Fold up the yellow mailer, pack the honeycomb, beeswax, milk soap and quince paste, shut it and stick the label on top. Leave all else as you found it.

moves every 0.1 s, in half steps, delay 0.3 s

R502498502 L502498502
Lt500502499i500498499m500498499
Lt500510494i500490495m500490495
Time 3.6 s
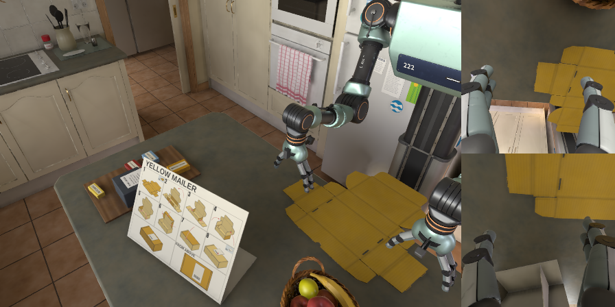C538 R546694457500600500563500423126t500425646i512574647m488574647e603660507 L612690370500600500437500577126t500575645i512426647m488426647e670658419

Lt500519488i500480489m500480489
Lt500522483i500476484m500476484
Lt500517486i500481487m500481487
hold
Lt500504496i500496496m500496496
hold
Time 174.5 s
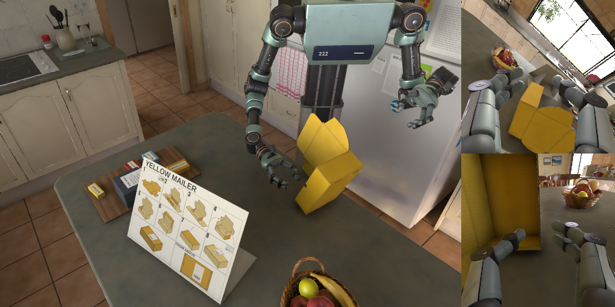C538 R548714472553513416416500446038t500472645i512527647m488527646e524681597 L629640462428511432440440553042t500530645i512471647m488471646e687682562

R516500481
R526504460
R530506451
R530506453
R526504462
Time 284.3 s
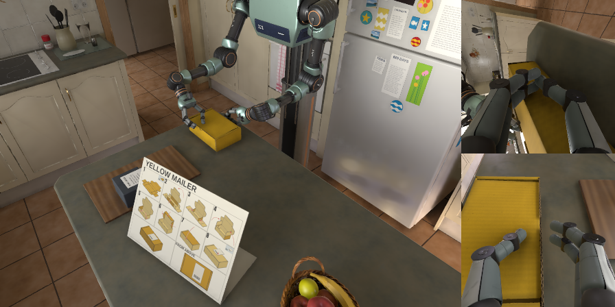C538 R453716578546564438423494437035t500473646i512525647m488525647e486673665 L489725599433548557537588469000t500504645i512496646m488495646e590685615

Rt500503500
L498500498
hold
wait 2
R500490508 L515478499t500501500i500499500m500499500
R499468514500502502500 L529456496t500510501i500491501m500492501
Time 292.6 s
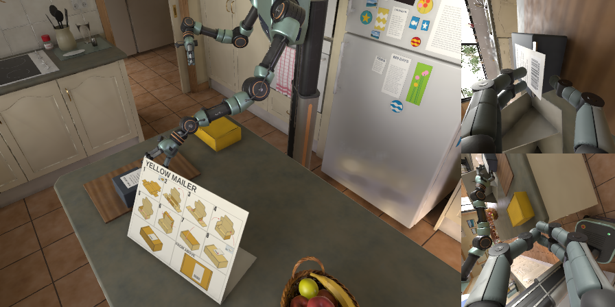C538 R439687686510562422492579561000t500497644i512504645m488503646e509674742 L413715494433553448542585533034t500526646i512475647m488475647e521664560

Rt500498501i500501501m500501501
L504496501
Rt500500499m500499499
Rm500499499 Lt500495500i500505500m500505500
hold
Rt500501500 Lt500495500i500505500m500505500
Lt500495500i500505500m500505500
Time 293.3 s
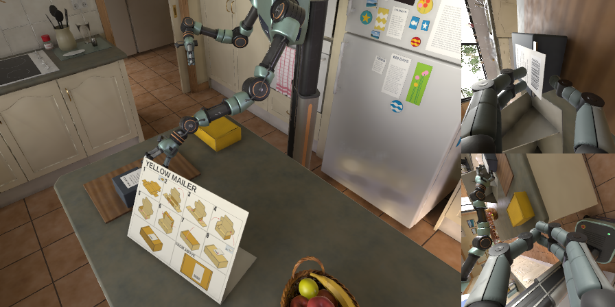C538 R439687686510562422492579561000t500496644i512504646m488504646e508674742 L413715494433553448542585533029t500523646i512477647m488477647e522665560

Lt500495500i500505500m500505500
Lt500495500i500505500m500505500
Lt500495500i500505500m500505500
Lt500495500i500505500m500505500
Lt500495500i500506500m500506500
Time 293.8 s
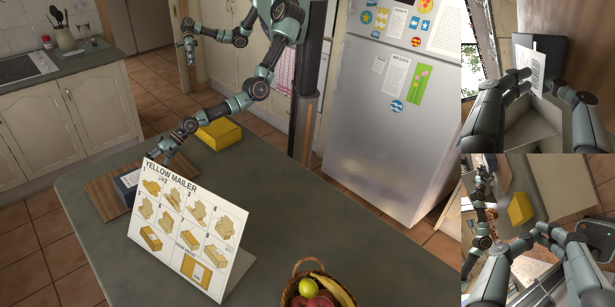C538 R439687686510562422492579561000t500496644i512505646m488504646e508674742 L413715494433553448542585533014t500516646i512485647m488485647e522665560

Ri500499500 Lt500495500i500506500m500506500
Lt500495500i500506500m500506500
Rt500502500m500498500 Lt500495500i500506500m500506500
Lt500493497i500506497m500506497
Ri500499499 Lt500485492i500512494m500512494
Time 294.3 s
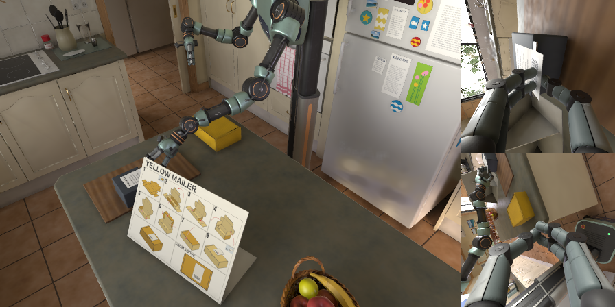C538 R439687686510562422492579561000t500496644i512504646m488504646e508674742 L413714494433553448542585533001t500510646i512491648m488491648e522665560

Rt500501499 Lt500479488i500516491m500516491
Rt500501500 Lt500481489
hold
Ri500498500
Ri500499500 Lt500483490
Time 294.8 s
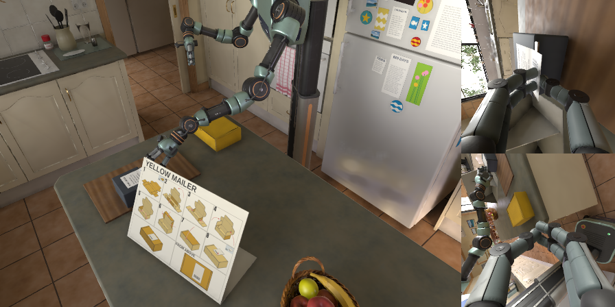C538 R439687686510562422492579561000t500496645i512505646m488504647e508674742 L413714494433553448541585532000t500506645i512493646m488493646e522664560

L505498503
Rt500500499 L505488503
Rm500499500 L507478506
Rm500499499 L509472506
Rt500502500i500498499m500498499 L509466506
L507460506
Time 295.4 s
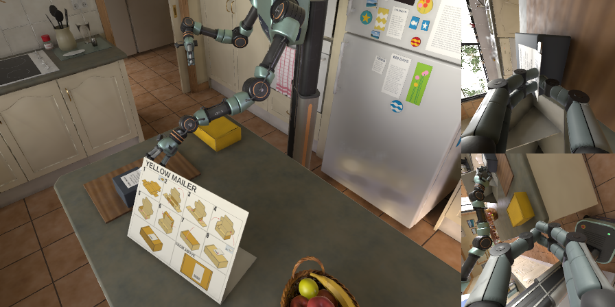C538 R439687686511562422492579561000t500496645i512505646m488504647e508674742 L413712494433553448542585533000t500506644i512493646m488493646e523665559

L507454506
Rt500501500i500499500 L509442506
Rm500499500 L509432506
L511426508t500485492m500515492
Rt500500499 L513424509
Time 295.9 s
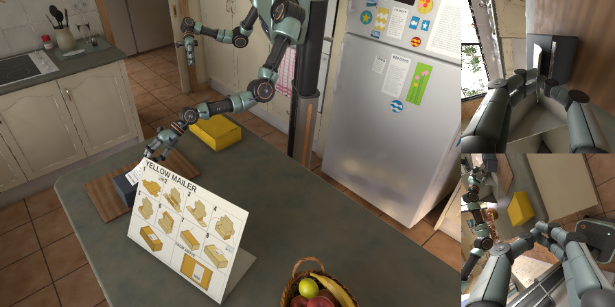C538 R439687686510562422492579561000t500496645i512505647m488504647e508674742 L415699496433553448542585533000t500505643i512494646m488493646e527666557

L512424511
L511442508
Rt500501500i500498499m500498499 L505468503
Rt500502500 L502492500
hold
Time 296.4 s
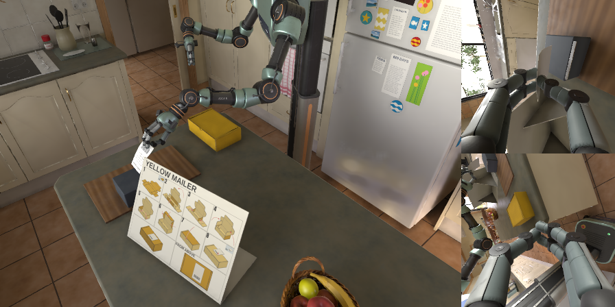C538 R439687686510562422492579561000t500495645i512504647m488504647e508674742 L417682498433553448542585533000t500505643i512494646m488493646e531664552

Rm500499499
Rt500501500i500499500
hold
hold
Rm500499500
